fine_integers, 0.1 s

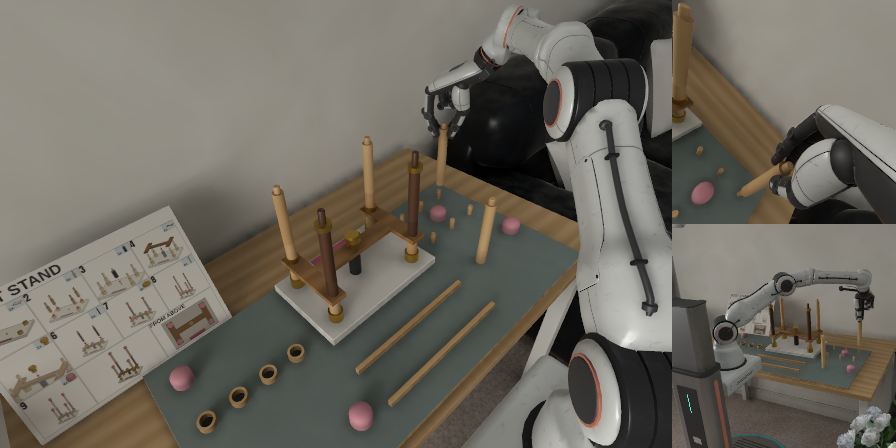R 683 -472 240, 0 -1 -100, 97 23 0, 14, tips 21 48 177, 34 83 179, 9 85 178, -14 57 85, -30 57 76. Base. Camera 84 351 781, 62 -45 -65, -65 -76 -9
68251,-47199,23972,19439,24579,-66,1431,2129,4850,17676,3401,8294,17871,901,8527,17788,-1383,5743,8501,-3021,5732,7641,0,0,0

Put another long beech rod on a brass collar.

67374,-45248,28086,19418,24669,-88,40,2329,6252,17223,3224,7547,17615,843,7890,17532,-1382,5842,8098,-3017,5827,7339,-4,5,2
